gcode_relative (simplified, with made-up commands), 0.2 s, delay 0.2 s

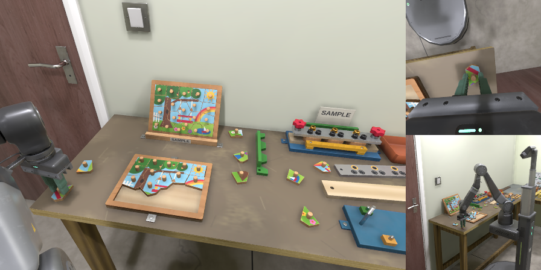R 374 268 826, 0 0 -100, 9 100 0, 23. Base. Camera 27 -186 1331, 79 12 -60, 16 -99 2

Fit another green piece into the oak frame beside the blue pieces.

G91 G1 X-0.3 Y0.4 Z0.2 A0.0 B0.0 C0.0 S0.0
